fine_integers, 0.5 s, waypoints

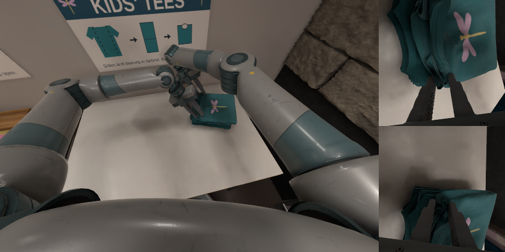R 713 -36 90, -4 -56 -83, -6 -82 56, 26. L 552 -23 90, -4 -56 -82, -6 -82 57, 26. Base. Head 3 56. Camera 128 5 612, 55 3 -83, 5 -100 0
71326,-3628,9028,25430,-968,-274,2577,55192,-2291,9040,25391,-941,-297,2569,0,0,0,523,9775

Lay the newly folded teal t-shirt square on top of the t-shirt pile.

71561,-1585,9170,25961,-1004,-257,2575,55418,-103,9191,25933,-961,-268,2560,-35,64,2,527,9773
